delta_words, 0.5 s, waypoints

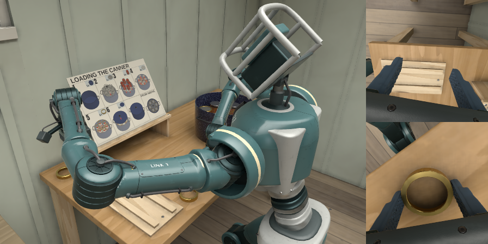R 132 751 989, 1 100 1, -86 1 -51, 72. L -303 505 712, 0 100 0, -65 0 76, 74. Base. Camera 765, 0 45 89, 100 -1 0

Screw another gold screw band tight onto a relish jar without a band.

R right 13 up 134 away 104 ccw 34 close 11 B500500500
